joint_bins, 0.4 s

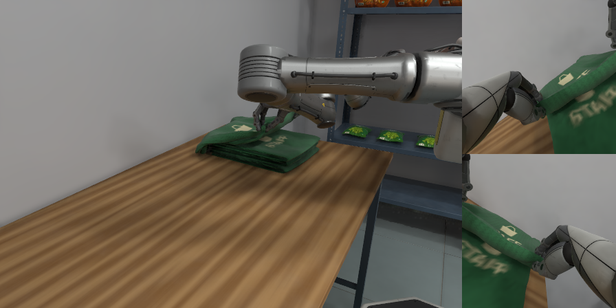R joints 63 60 -82 133 7 -81 99, 624 -157 134, 41 1 -91, 91 0 41, 4, tips 17 43 133, 26 63 136, 6 64 136, -11 57 131. L joints 83 48 -100 129 14 -88 116, 623 63 135, 41 0 -91, -91 -1 -41, 4, tips 18 -44 133, 24 -64 136, 6 -66 136, -11 -60 132. Torso joints 654. Base. Camera 69 1051 475, 54 -76 -36, -82 -57 0

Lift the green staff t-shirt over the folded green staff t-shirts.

119 127 124 135 114 121 131 0 128 128 128 128 128 128 128 128 128 128 128 128 121 125 124 135 117 116 133 0 128 128 128 128 128 128 128 128 128 128 128 128 128 128 128 128
